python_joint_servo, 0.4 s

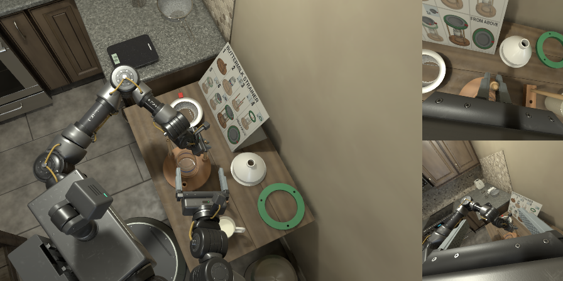R joints 119 48 -44 137 -67 7 -18, 386 -109 646, 54 79 -29, 78 -60 -18, 110. L joints 99 18 -107 108 -61 -25 -24, 583 74 194, 49 -18 -85, -35 -94 0, 13. Torso joints 757. Base. Camera 193 -336 1592, 27 27 -92, 75 -66 3
right.servo_j([2.077, 0.844, -0.773, 2.398, -1.172, 0.124, -0.316])
right.gripper.move(0.110)
left.servo_j([1.725, 0.320, -1.872, 1.880, -1.068, -0.445, -0.419])
left.gripper.move(0.013)
torso.move(0.757)
base.move(0.000, 0.000, 0.000)

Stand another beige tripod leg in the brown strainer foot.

left.servo_j([1.704, 0.318, -1.879, 1.871, -1.055, -0.458, -0.430])
left.gripper.move(0.000)
